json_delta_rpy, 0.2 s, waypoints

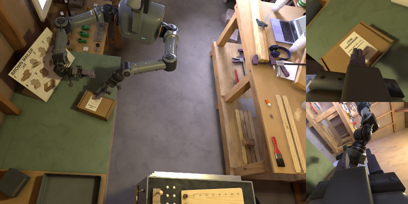R 562 -165 1066, -20 98 0, 26 5 97, 47. L 663 -97 972, 64 -47 -60, -75 -55 -37, 0. Base. Camera 1217 243 2238, -45 2 -89, -25 96 15

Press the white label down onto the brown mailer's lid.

{"right": {"position": {"x": 0.2, "y": 1.0, "z": -0.2}, "rotation": {"roll": 0.2, "pitch": 0.1, "yaw": 0.1}}, "left": {"position": {"x": -2.0, "y": 51.2, "z": 10.7}, "grip": 0.39}}
